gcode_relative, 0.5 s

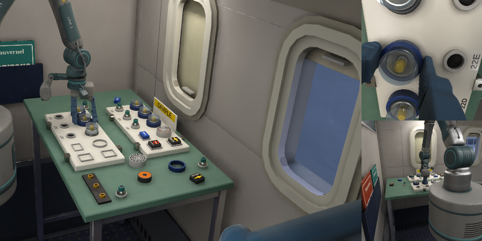R 414 81 37, -1 -1 -100, -97 25 0, 57. Base. Camera -18 -1403 755, 47 78 -41, 88 -47 9

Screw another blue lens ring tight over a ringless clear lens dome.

G91 G1 X22.3 Y17.2 Z-0.4 A0.2 B-0.1 C-60.7 S52.3
